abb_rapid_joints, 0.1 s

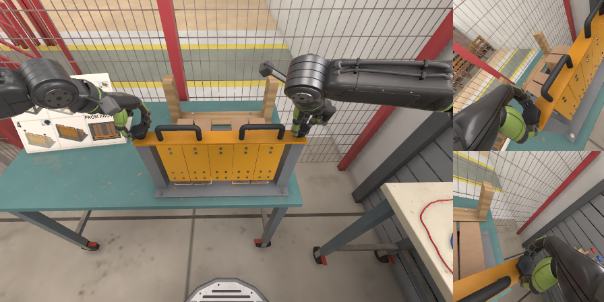R joints 104 39 -104 109 65 -99 116, 503 -206 303, 1 0 -100, 67 -74 1, 38, tips 14 21 124, 24 74 126, 6 74 125, -10 41 58, -21 40 52. L joints 117 63 -120 113 81 -47 29, 495 244 302, 1 0 -100, -91 42 -1, 38, tips 16 -21 124, 24 -74 125, 6 -75 125, -10 -41 58, -21 -40 53. Torso joints 459. Base. Head 0 50. Camera 100 1 684, 64 0 -77, 0 -100 0
T_ROB_R: MoveAbsJ [104.4,38.6,-104.1,109.3,65.4,-98.6,116.4], vmax, fine, tool0;
T_ROB_R: g_MoveTo 38.1;
T_ROB_R: Set_thumb [14.0,20.9,124.4];
T_ROB_R: Set_index [24.2,74.1,125.7];
T_ROB_R: Set_middle [5.9,73.9,125.3];
T_ROB_R: Set_ring [-9.6,41.3,57.7];
T_ROB_R: Set_little [-21.5,40.4,52.3];
T_ROB_L: MoveAbsJ [117.5,63.1,-120.0,112.7,81.5,-46.5,29.2], vmax, fine, tool0;
T_ROB_L: g_MoveTo 38.3;
T_ROB_L: Set_thumb [16.4,-21.2,124.0];
T_ROB_L: Set_index [23.6,-74.3,125.4];
T_ROB_L: Set_middle [6.2,-74.6,125.4];
T_ROB_L: Set_ring [-9.9,-41.0,58.0];
T_ROB_L: Set_little [-21.4,-40.3,52.7];
Set_torso [459.5];
Set_base [0.0,0.0,0.0];
Set_head [0.0,49.9];

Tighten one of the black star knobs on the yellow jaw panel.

T_ROB_R: MoveAbsJ [107.0,32.0,-108.1,101.6,74.5,-103.9,131.2], vmax, fine, tool0;
T_ROB_R: g_MoveTo 23.2;
T_ROB_R: Set_thumb [17.3,41.1,120.1];
T_ROB_R: Set_index [22.9,63.3,123.6];
T_ROB_R: Set_middle [5.8,65.0,122.9];
T_ROB_R: Set_ring [-10.6,42.3,55.7];
T_ROB_R: Set_little [-21.2,40.6,52.1];
T_ROB_L: MoveAbsJ [112.7,63.8,-115.1,106.2,99.7,-45.4,-4.1], vmax, fine, tool0;
T_ROB_L: g_MoveTo 23.7;
T_ROB_L: Set_thumb [16.8,-40.5,119.2];
T_ROB_L: Set_index [22.5,-65.0,123.1];
T_ROB_L: Set_middle [6.3,-64.4,122.1];
T_ROB_L: Set_ring [-9.9,-41.3,56.4];
T_ROB_L: Set_little [-21.2,-40.8,51.9];
Set_base [0.0,0.1,0.0];
